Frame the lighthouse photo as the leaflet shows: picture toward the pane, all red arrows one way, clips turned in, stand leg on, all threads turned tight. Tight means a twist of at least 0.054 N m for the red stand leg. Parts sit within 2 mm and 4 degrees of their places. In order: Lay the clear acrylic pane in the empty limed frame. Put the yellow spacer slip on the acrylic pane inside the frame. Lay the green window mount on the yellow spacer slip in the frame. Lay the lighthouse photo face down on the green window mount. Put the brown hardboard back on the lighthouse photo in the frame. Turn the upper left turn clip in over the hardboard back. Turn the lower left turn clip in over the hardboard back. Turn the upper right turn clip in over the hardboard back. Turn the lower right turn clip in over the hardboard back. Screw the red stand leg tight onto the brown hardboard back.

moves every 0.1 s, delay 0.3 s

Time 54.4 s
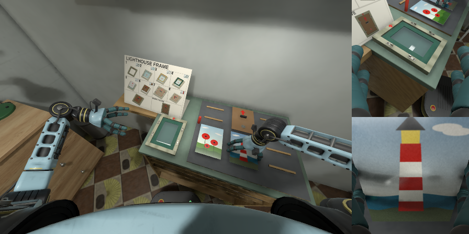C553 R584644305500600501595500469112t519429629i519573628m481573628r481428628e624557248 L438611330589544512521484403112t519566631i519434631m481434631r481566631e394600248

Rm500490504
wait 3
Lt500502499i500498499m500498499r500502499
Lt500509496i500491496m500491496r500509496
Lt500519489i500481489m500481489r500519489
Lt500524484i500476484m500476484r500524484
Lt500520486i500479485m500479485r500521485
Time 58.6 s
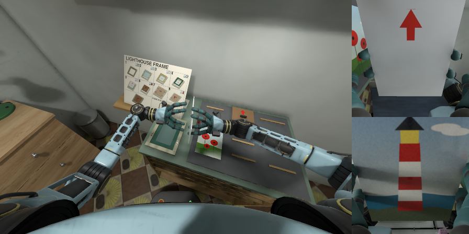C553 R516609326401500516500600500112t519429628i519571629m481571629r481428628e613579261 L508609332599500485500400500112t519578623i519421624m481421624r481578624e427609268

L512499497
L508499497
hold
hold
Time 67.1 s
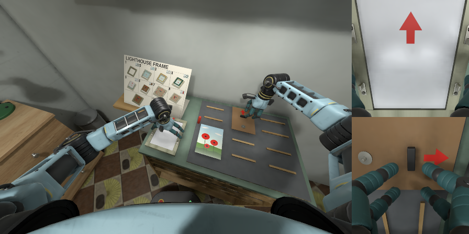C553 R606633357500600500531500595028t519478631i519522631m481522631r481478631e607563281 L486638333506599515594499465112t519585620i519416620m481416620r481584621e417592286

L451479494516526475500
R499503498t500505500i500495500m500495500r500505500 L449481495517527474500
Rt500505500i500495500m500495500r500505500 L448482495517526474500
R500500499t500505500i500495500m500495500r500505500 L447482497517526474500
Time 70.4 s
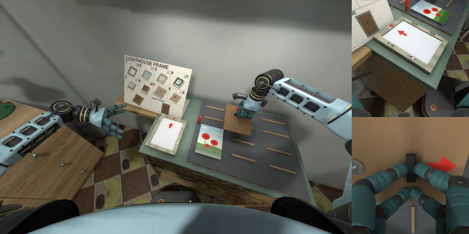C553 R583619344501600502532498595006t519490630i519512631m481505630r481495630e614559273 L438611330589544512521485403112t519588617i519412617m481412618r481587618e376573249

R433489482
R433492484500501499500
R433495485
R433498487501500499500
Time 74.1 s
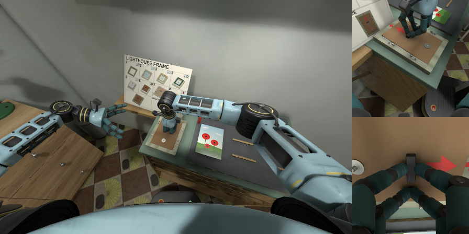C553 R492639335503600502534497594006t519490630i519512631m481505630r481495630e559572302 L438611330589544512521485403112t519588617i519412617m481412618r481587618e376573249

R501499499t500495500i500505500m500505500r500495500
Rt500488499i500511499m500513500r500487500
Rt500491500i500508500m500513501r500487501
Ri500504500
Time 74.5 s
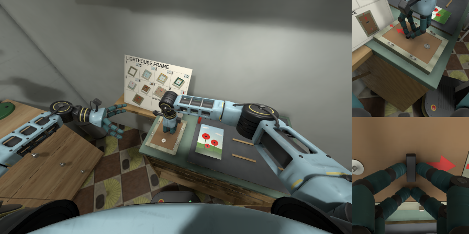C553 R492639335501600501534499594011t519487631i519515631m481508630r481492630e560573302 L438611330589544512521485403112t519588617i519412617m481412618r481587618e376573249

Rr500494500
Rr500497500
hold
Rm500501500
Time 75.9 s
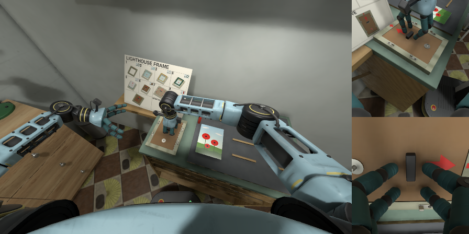C553 R492639335501600501534499594028t519478631i519522631m481522631r481478631e560573301 L439611330589544512521485403112t519588617i519412617m481412618r481587618e376573249

R495481500501500503500
R486482502502500508500
R470487505505500516500i500502500
R454492509508500523500i500501500
R444496510510500528500
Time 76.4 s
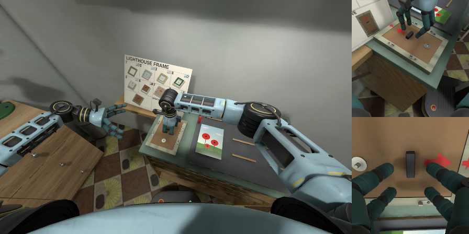C553 R492636335501600501534498594040t519472631i519528631m481528631r481472631e561571302 L439611330589544512521485403112t519588617i519412617m481412618r481587618e376573249

R443497511510500529500
R454499509509500526500
R467501506507500520500
R481509503504500513500
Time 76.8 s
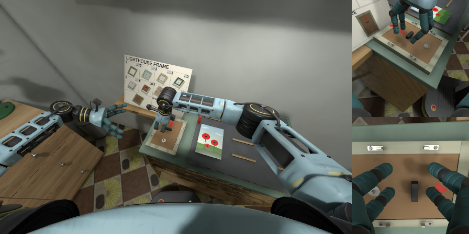C553 R477632338478597509534499594042t519471631i519529631m481530631r481470631e559573301 L438611330589544512521485403112t519588617i519412617m481412618r481587618e376573249

R490515501
R501515498
R508509496501500501500
R514504494
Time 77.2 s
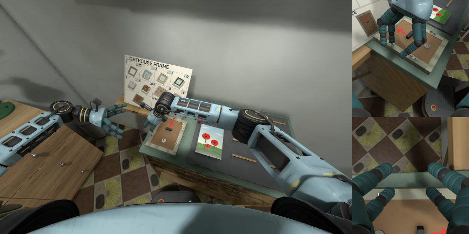C553 R463633341455588516534500594042t519471631i519529631m481530631r481470631e557578299 L439611330589544512521485403112t519588617i519412617m481412618r481587618e376573249

R516501494
R517500496
R515500500
R513500504
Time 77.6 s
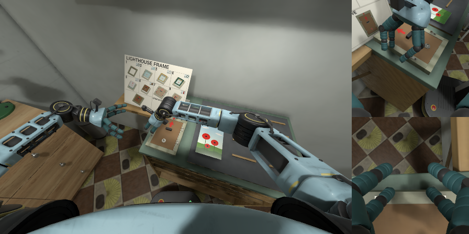C553 R464637341453587517534500594042t519471631i519529631m481530631r481470631e559580298 L439611330589544512521485403112t519588617i519412617m481412618r481587618e376573249

R510500505
hold
R501499499
R496499495
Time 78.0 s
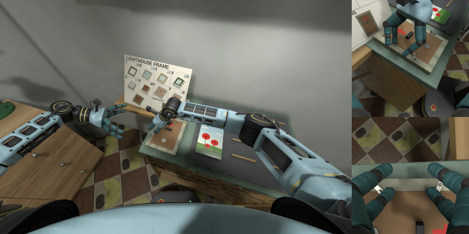C553 R469637340453586517534500594042t519471631i519529631m481529631r481470631e564580298 L439611330589544512521485403112t519588617i519412617m481412618r481587618e376573249

R493499491
R494499487
R498499486
R501500487
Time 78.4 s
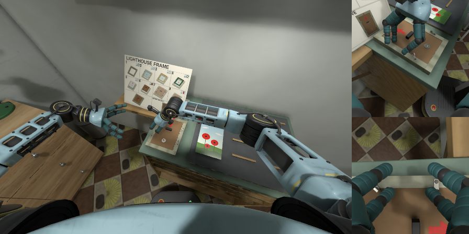C553 R470637341453587517534500594042t519471631i519529631m481529631r481470631e564580298 L438611330589544512521485403112t519588617i519412617m481412618r481587618e376573249

R502500490
R502499496
R503497501
R504493504
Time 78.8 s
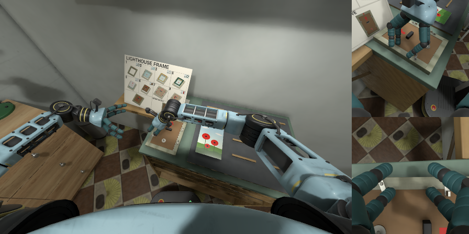C553 R469637337453587517534500594042t519471631i519529631m481529631r481471631e565581298 L439611330589544512521485403112t519588617i519412617m481412618r481587618e376573249

R506489504
R514486501501500502500
R525485497502500505500
R541489489503500509500
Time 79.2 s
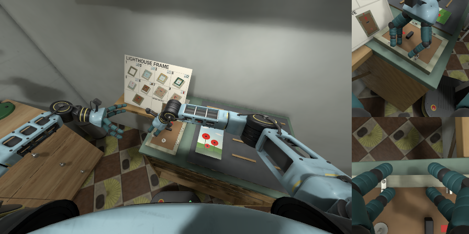C553 R469636337453587517534500594042t519471631i519529631m481529631r481471631e566580298 L438611330589544512521485403112t519588617i519412617m481412618r481587618e376573249

R554494482504500512500
R563498477505500514500
R564499476505499515500
R557500478505499515500
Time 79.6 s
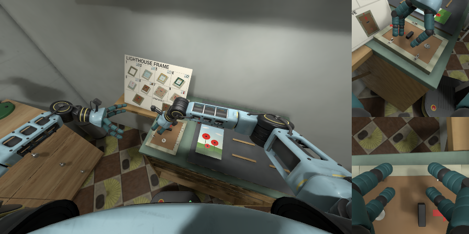C553 R477632336449584519534499594042t519471631i519529631m481529631r481471631e576579296 L439611330589544512521485403112t519588617i519412617m481412618r481587618e376573249

R546502482504499513500
R532508487
R520513492501500504500
R507515497
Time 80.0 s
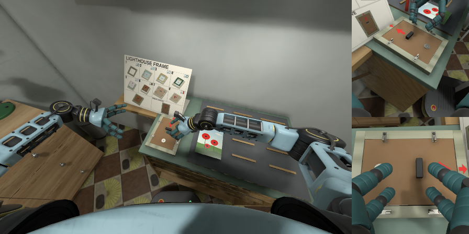C553 R497631329435572524534499594042t519471631i519529631m481529631r481471631e600579281 L438611330589544512521485403112t519588617i519412617m481412618r481587618e375573249

R498513500
R490507503
R487503504
R487501506
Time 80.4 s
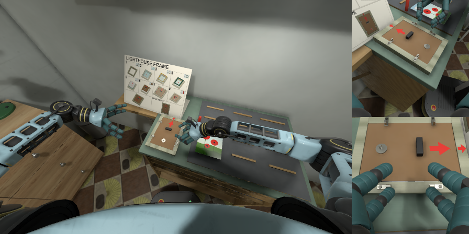C553 R505634326430567526534500594042t519471631i519529631m481529631r481471631e607578274 L438611330589544512521485403112t519588617i519412617m481412618r481587618e376573249

R490499509
R494499510
R497499510
R500499505
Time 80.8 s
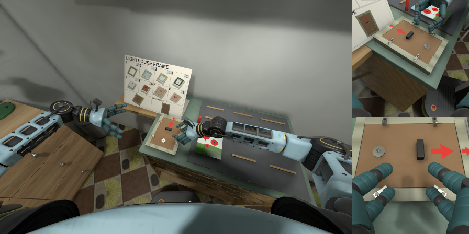C553 R501636327430567525534500594042t519471631i519529631m481529631r481471631e604580276 L438611330589544512521485403112t519588617i519412617m481412618r481587618e376573249

R501499499
R502500492
R501500488
R498500486
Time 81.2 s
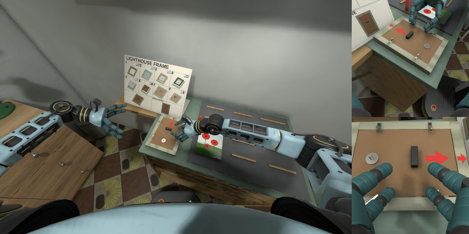C553 R500636331430567525534500594042t519471631i519529631m481528631r481470631e602581278 L438611330589544512521485403112t519588617i519412617m481412618r481587618e376573249

R495499488
R493500490
R494500493
R498499497
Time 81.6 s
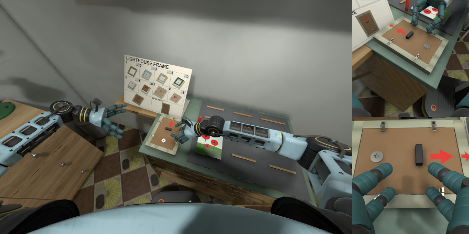C553 R500636328430567526534500594042t519471631i519529631m481529631r481471631e603581277 L438611330589544512521485403112t519588617i519412617m481412618r481587618e376573249

R501497501
R502494504r500498501
R501490505r500499500
R501486505
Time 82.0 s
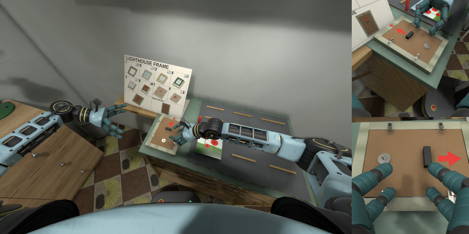C553 R498636326430567526534500594042t519471631i519529631m481529631r481472631e602582277 L438611330589544512521485403112t519588617i519412617m481412618r481587618e376573249

R500485505
R501488503
hold
hold
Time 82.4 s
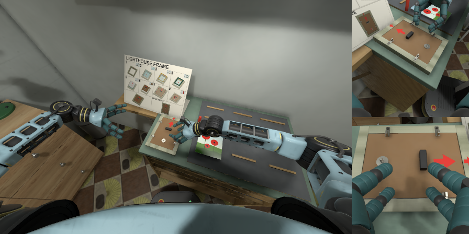C553 R498633327430567525534500594042t519471631i519529631m481529631r481470631e602581277 L438611330589544512521485403112t519588617i519412617m481412618r481587618e376573249

hold
hold
R500496504t500504500i500495500m500495500r500505500
R500490510501499501500
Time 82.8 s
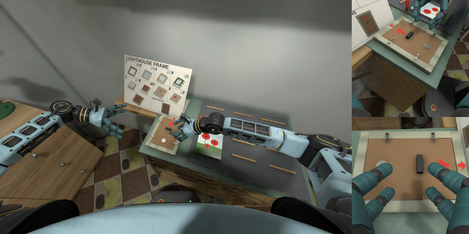C553 R498630328430567526534500594042t519471631i519529631m481529631r481470631e602580278 L438611330589544512521485403112t519588617i519412617m481412618r481587618e376573249

R503481521503496505500t500504500
R510474531505493508500i500497500m500497500r500503500
R523471543510487510500t500507498i500489497m500489497r500511497
R536472550515481508500t500503500i500495499m500495499r500505499
R547477548517476495500t500508498i500487496m500488496r500513496
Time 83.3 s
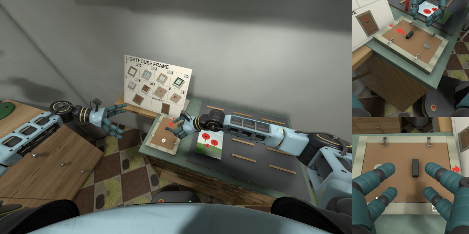C553 R498628332429566525533499595035t519474631i519525631m481525631r481474631e602579279 L438611330589544512521485403112t519588617i519412617m481412618r481587618e376573249

R551483541515474478500t500497501i500505501m500505501r500496501
R548492529510477463500m500506502r500494502
R543499519504481454500
R538505510500485450500
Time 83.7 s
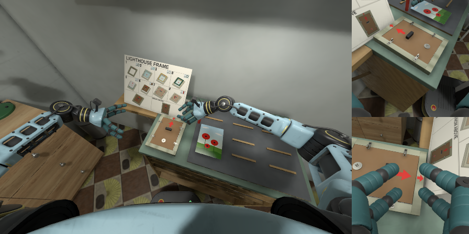C553 R508619348421558519514487598022t519479630i519518629m481518629r481482629e603576280 L438611330589544513521485403112t519588617i519412617m481412618r481587618e376573249

R535509503498488450500i500502501
R533513497497491455500
R530516492497493463500
R524515489498496475500
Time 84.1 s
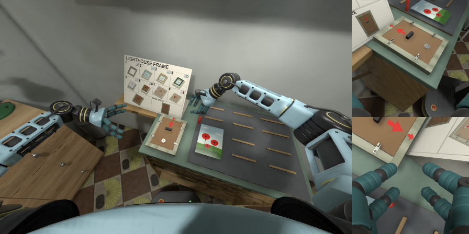C553 R524618355452587507480482596031t519476631i519523630m481523631r481477631e597566290 L438611330589544512521485403112t519588617i519412617m481412618r481587618e376573249

R517513489499498485500
R510508492
hold
hold
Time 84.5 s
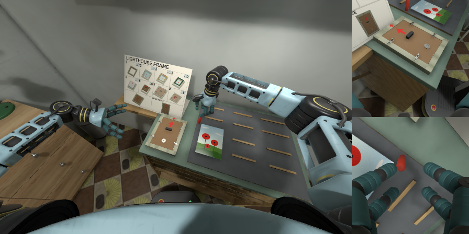C553 R536624354494600500466498594032t519476631i519524631m481524631r481476631e590560296 L438611330589544512521485403112t519588617i519412617m481412618r481587618e376573249

hold
hold
R500503499
R500508498
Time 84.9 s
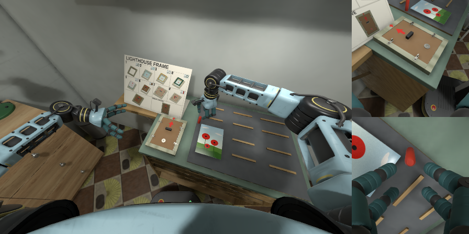C553 R538626352500600500465500594032t519476631i519524631m481524631r481476631e590561296 L438611330589544512521485403112t519588617i519412617m481412618r481587618e376573249

R500513498
R500515498
R501514499
R501511499
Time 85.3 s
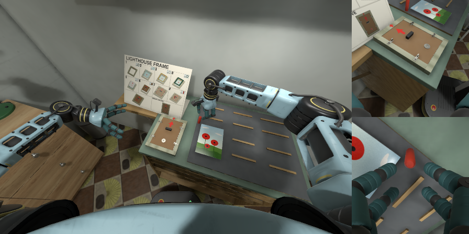C553 R538627352500600500465500594032t519476631i519524631m481524631r481476631e590561296 L438611330589544512521485403112t519588617i519412617m481412618r481587618e376573249

R501507499
hold
hold
Rt500505500i500494500m500494500r500506500
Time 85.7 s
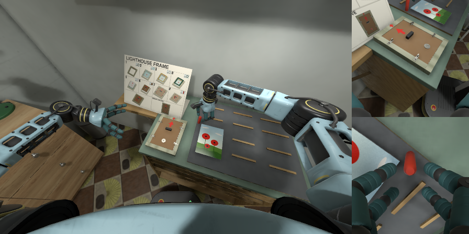C553 R538632352500600500465500594032t519476631i519524631m481524631r481476631e589563296 L438611330589544512521485403112t519588617i519412617m481412618r481587618e376573249

Rt500511500i500488500m500488500r500512500
Rt500511500i500488500m500488500r500512500
Rt500501500i500496499m500496499r500504499
Rt500505498i500490496m500491496r500510496
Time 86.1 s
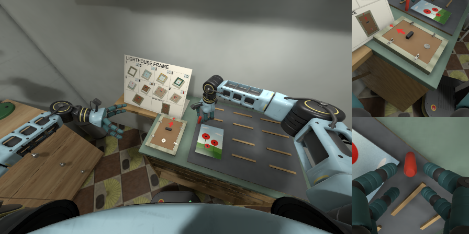C553 R538633352500600500465500594027t519478631i519522631m481521631r481478631e589563296 L438611330589544512521485403112t519588617i519412617m481412618r481587618e376573249

Rt500510496i500484493m500485493r500515493
Rt500513495i500481492m500482492r500518492
Rm500488494r500512494
Ri500482492m500489495
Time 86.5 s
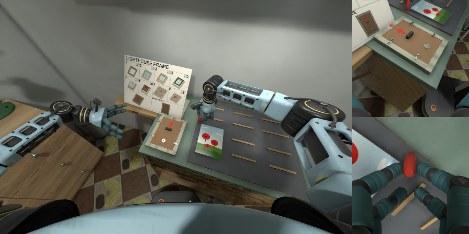C553 R538633352500600500465500594012t519485630i519513630m481511629r481489629e589563296 L438611330589544512521485403112t519588617i519412617m481412618r481587618e376573249

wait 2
R497494497500499500500
R492489494500496500500
R479483488500491500500
R466481481500485500500
